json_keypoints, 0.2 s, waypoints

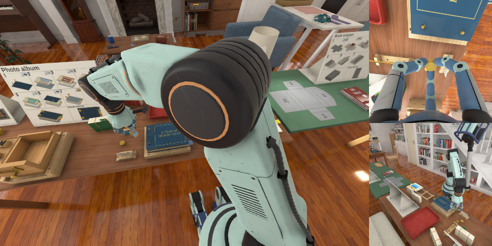R 377 377 941, 0 -1 -100, -92 39 0, 19, tips 0 -16 147, 15 9 146, -16 9 146. Base. Head -10 55. Camera 49 198 1421, 57 -10 -82, -17 -98 0
{"arm": {"points": [376.8, 377.9, 1061.2, 394.3, 369.0, 941.3, 358.7, 384.0, 941.2], "thumb": [0.0, -16.1, 146.6], "index": [15.0, 8.9, 146.2], "middle": [-15.8, 9.4, 146.3]}, "base": [0.0, 0.0, 0.000], "head": [-0.175, 0.959]}

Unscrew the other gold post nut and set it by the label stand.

{"arm": {"points": [373.1, 388.0, 1033.7, 383.4, 381.3, 913.7, 362.2, 393.4, 913.7], "thumb": [0.0, -6.1, 141.8], "index": [1.5, 1.7, 139.3], "middle": [-2.9, 1.7, 139.4]}, "base": [-0.5, -0.1, 0.000]}
